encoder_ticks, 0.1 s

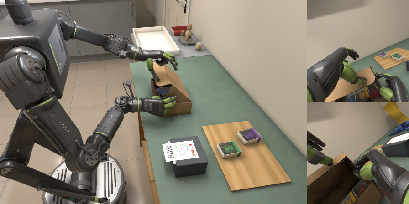R joints 23 23 -62 103 -61 -75 158, 533 -88 941, 91 38 -17, 41 -87 29, 2, tips 15 36 124, 24 55 126, 6 50 124, -10 43 56, -22 42 51. L joints 55 22 -67 120 -1 -78 79, 511 -39 1049, 50 -36 -79, -84 2 -55, 74, tips 15 -3 125, 23 -92 125, 7 -92 125, -10 -40 66, -22 -39 60. Torso joints 448. Base. Camera 323 -775 1516, 14 76 -64, 98 -18 0
2305,2314,1340,3220,1357,1200,3850,2,15,36,124,24,55,126,6,50,124,-10,43,56,-22,42,51,2675,2296,1289,3413,2042,1165,2950,74,15,-3,125,23,-92,125,7,-92,125,-10,-40,66,-22,-39,60,448,0,0,2048

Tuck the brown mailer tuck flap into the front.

2305,2316,1339,3220,1360,1204,3847,2,15,35,124,24,56,126,6,51,123,-10,43,56,-21,41,51,2674,2297,1288,3413,2041,1167,2950,77,15,0,124,23,-92,125,7,-91,125,-10,-40,66,-21,-39,60,448,0,0,2048
